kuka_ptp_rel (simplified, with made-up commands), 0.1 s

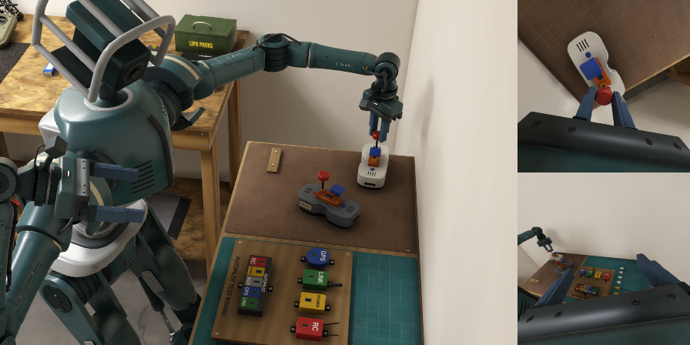R joints 25 69 58 139 -64 90 21, 260 -280 461, 79 54 -29, 58 -81 8, 110. L joints 88 66 -88 60 -91 89 -129, 490 556 119, 0 0 -100, -84 55 0, 29. Torso joints 412. Base. Camera 774 -985 1162, -30 73 -61, 92 39 1

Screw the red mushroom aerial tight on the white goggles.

R: PTP_REL {A1 0.01, A2 0.05, A3 -0.02, A4 -0.01, A5 0.01, A6 -0.03, A7 0.01}
L: PTP_REL {A1 0.04, A2 0.01, A3 -0.05, A4 0.01, A5 0.03, A6 -0.02, A7 -11.65}
L: GRIP(22.6)
